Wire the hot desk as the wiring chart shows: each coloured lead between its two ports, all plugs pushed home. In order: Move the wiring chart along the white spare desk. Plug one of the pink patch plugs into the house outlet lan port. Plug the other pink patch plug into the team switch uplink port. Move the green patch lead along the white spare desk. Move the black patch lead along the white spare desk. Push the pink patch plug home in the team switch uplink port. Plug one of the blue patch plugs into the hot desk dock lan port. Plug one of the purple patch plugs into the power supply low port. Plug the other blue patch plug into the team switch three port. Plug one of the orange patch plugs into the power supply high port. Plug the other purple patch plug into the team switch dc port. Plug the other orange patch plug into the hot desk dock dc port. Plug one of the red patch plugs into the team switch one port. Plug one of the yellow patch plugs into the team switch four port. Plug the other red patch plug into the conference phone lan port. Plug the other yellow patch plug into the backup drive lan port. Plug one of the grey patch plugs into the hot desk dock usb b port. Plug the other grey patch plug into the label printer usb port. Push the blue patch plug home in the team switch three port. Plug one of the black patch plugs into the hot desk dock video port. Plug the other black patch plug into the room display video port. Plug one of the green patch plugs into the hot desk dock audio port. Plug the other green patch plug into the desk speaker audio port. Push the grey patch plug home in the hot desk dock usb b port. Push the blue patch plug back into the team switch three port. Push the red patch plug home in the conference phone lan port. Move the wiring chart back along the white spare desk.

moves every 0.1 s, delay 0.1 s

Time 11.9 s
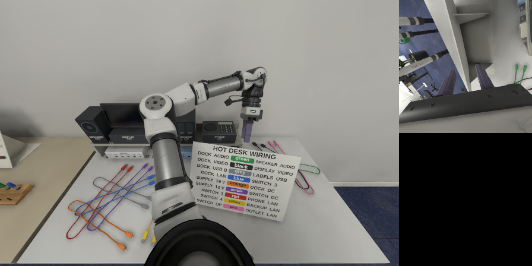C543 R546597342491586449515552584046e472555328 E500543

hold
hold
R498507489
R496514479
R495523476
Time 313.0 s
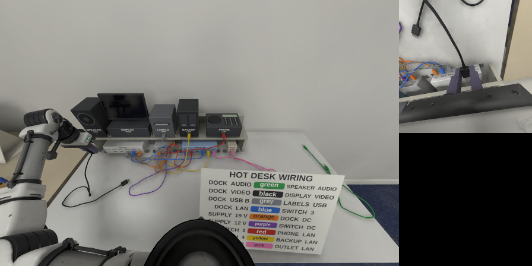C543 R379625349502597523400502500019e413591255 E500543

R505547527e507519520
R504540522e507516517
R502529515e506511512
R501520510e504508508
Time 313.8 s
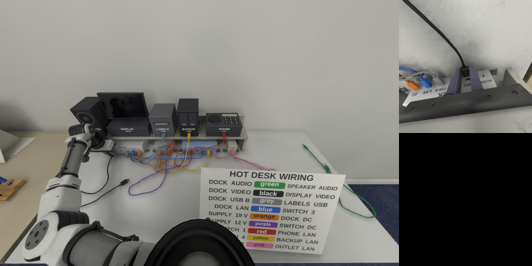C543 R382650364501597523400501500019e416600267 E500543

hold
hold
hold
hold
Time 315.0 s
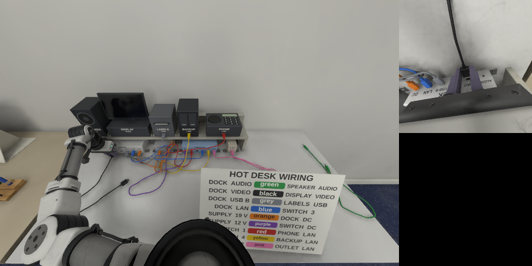C543 R382650363500596528400500500019e416602263 E500543

hold
hold
hold
R499500503
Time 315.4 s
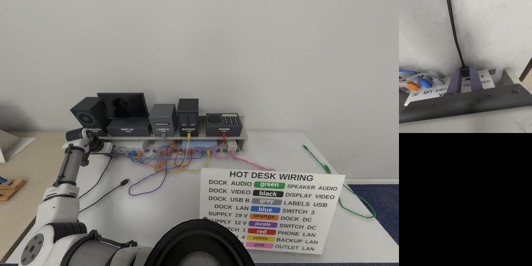C543 R382650363500595531400501499019e416603261 E500543

R499501506
R500500506
R500500505
R500500506
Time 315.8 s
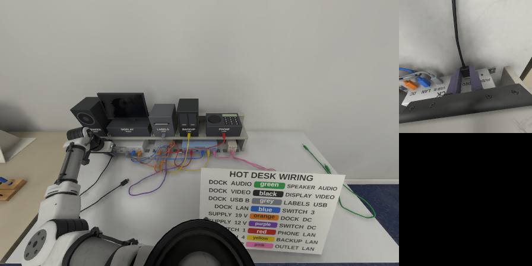C543 R381650364500595531400501499019e416603263 E500543

R500500506
hold
hold
R500501504
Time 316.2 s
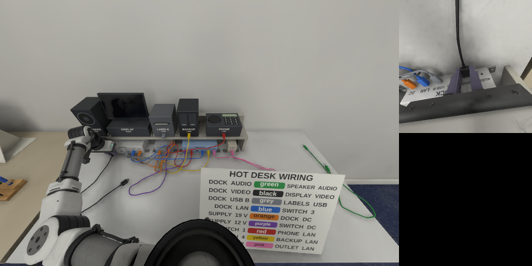C543 R381650366501595530400501499019e417603265 E500543

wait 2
R500500505
R500500506
R500500509
R500500510
R500500509
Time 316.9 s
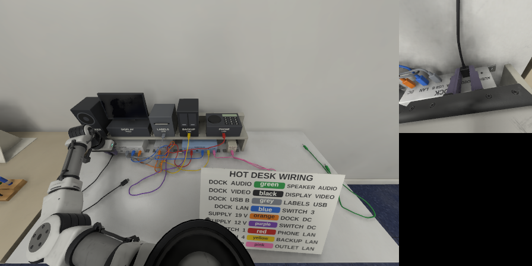C543 R381650367501596530400501499019e417602266 E500543

R500501509
R500501510
R500501509
R500501506
R500501503
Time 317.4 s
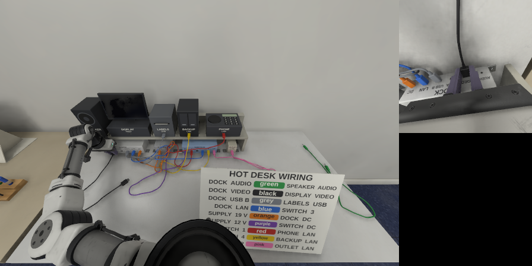C543 R381650367501596528400501499019e417602268 E500543

R500501501
R500501500
hold
hold
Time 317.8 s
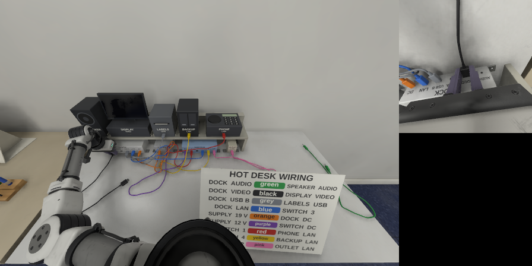C543 R381650366500595531400501499019e417603266 E500543

R501500503499500500500
R501500505498500500500
R500500507498500500500
R500500509499500500500
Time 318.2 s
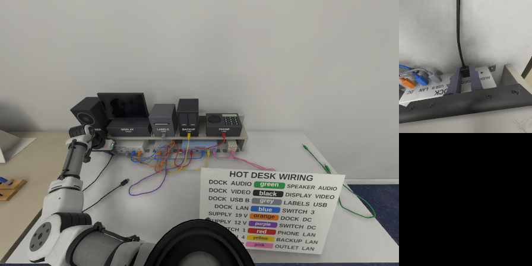C543 R381650367500596529400501499019e417602267 E500543

R500500509499500500500
hold
R500501509503500501500
R500501509506500501500e500502494
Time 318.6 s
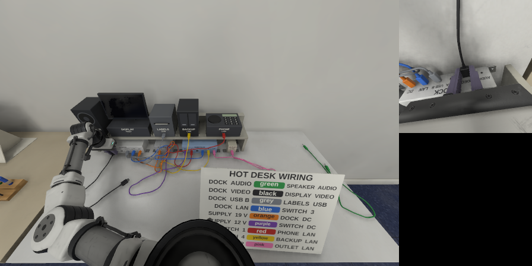C543 R381650367501597524400502499019e417600270 E500543

R500501509507500501500
R500501509507500501500
R500501509508500501500
R500501509507500501500
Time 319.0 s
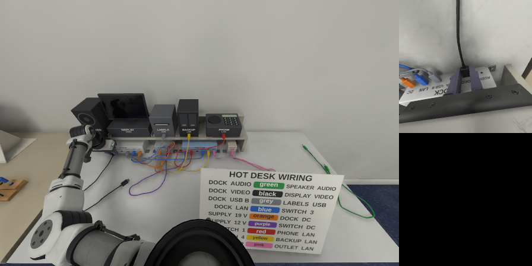C543 R381651367501596529400501499019e417602267 E500543

hold
R500500508502500500500
R500500506500500500500
R500500504500500500500
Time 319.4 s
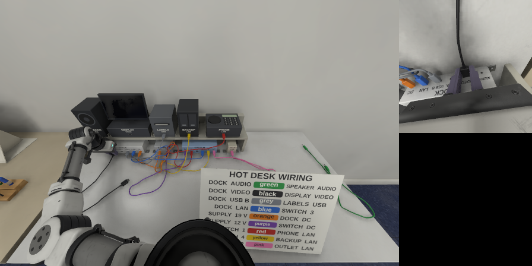C543 R381651367501595531400501499019e417603266 E500543

R500500503501500501500
hold
hold
R501500501
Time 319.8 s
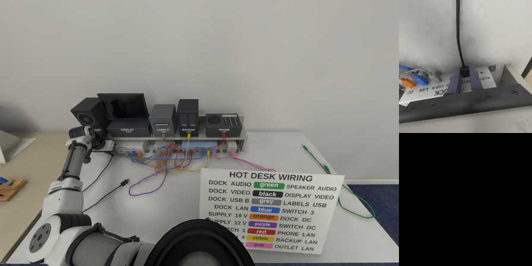C543 R381651366500595530400501499019e417603266 E500543

R501500499
hold
hold
R500500500500500500512
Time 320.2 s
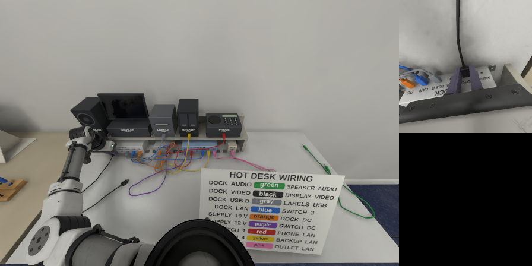C543 R381651366500595531400500499019e417603265 E500543

hold
R500501501
hold
hold
R500500500
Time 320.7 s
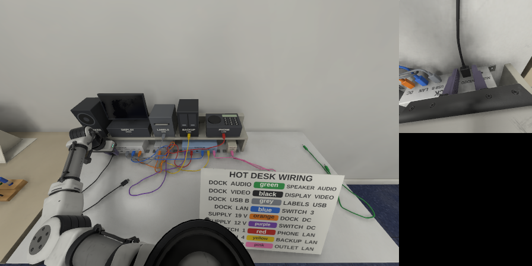C543 R381651367500595531400500499031e417603265 E500543

hold
hold
hold
R500487497
R501473495500501500500
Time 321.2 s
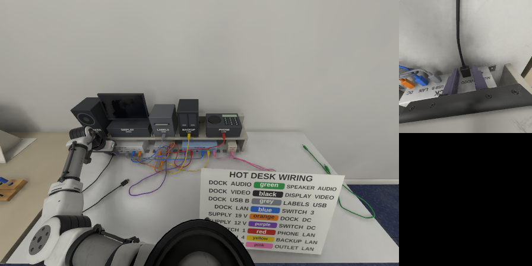C543 R381651367500595531400500499031e417603265 E500543

R504458491501504500500e493482490
R509450487501508500500e492478487
R513446483501512500500e493478485
R517448480501515499500e494480484
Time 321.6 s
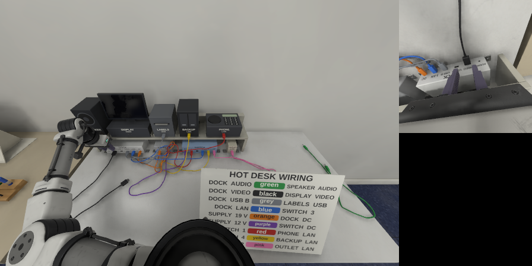C543 R384632362502595532400499507031e414594259 E500543

R521454476500517499500
R526461472500518499500
R531475466501519499500
R534492460501519499500e500510465
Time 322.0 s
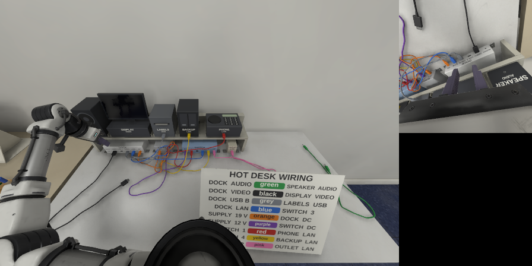C543 R393614351510594532405500531031e412591250 E500543

R533513462501519499500e503520465
R530530467501520498500e507528469
R525543473500519498500e510533475
R521548477500518499500e511533479
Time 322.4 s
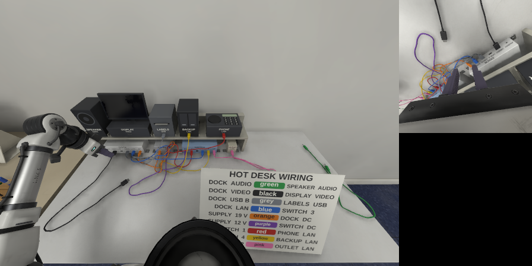C543 R406621336520593530417500556031e415601236 E500543

R517547482500515499500e511530483
R513542485500512499500e510525487
R508532490500509499500e509518491
R505523494500506499500e506512495
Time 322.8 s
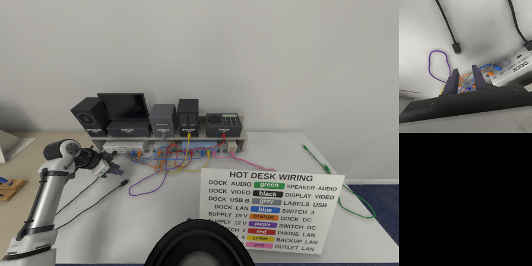C543 R412637330526593526429500571031e419610231 E500543

R502512497
hold
hold
hold
hold
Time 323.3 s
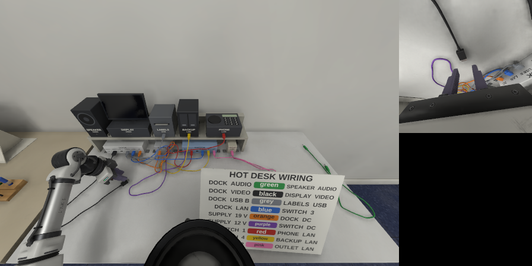C543 R414644328528593524433501574031e420614230 E500543

R497507496500497500500
R494514492500494500500
R494520491500493500500
R495523493500495500500
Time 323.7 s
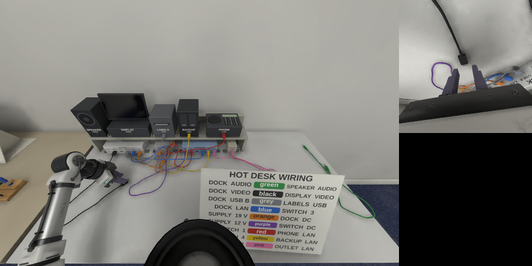C543 R412647326527593526429501570031e421616228 E500543

R497520497
R499514499
R500507500
hold
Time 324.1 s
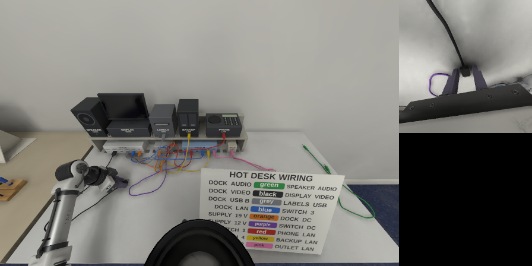C543 R412654325526593527427501568031e424620226 E500543

R500503500500500501469
hold
hold
hold
hold
